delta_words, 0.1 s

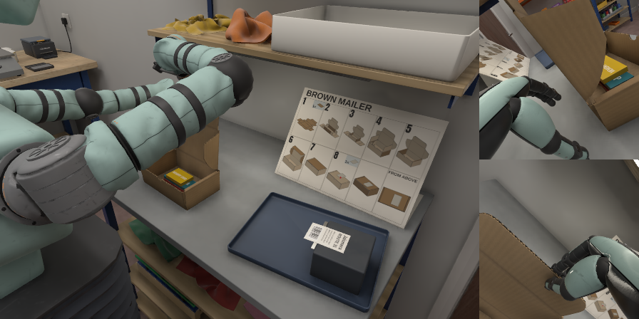R -110 366 894, 0 100 0, 70 0 72, 0, tips 13 32 104, 19 41 105, 1 42 105. L -200 542 996, -4 95 -32, -81 16 56, 73, tips 12 4 104, 18 -82 105, 4 -82 105. Base. Camera 1415, 0 52 85, 100 1 0

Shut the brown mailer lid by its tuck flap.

R right 0 tipaway 0 open 1t506527486i496483491m502492496 L right 16 down 5 near 15 tipaway 3 cw 5 tipleft 1 open 4t500501500i500498500m500499500 B500500500
